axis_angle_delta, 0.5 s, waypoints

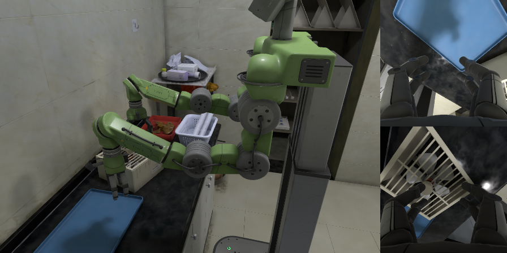R 619 -89 200, -2 0 -100, -83 -55 2, 71, tips 18 -43 146, 18 43 147, -18 43 146, -18 -44 146. L 539 270 175, -1 0 -100, 66 -75 0, 60, tips 18 38 146, 18 -38 146, -18 -38 146, -18 37 146. Base. Camera 95 934 788, 23 -87 -43, -97 -25 0

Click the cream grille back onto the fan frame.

right position: -8.5 -9.3 1.5; rotation: 0.04 -0.48 -0.88 1.8; gripper: 7.0; thumb: 0.0 -0.1 0.0; index: 0.0 0.0 0.0; middle: 0.0 0.0 0.0; ring: 0.0 0.0 0.0
left position: -0.1 -0.1 0.1; rotation: 0.95 -0.30 -0.05 0.1; thumb: 0.1 0.0 0.0; index: 0.0 0.0 0.0; middle: 0.0 0.0 0.0; ring: 0.0 0.0 0.0
base: 0.0 0.0 0.0
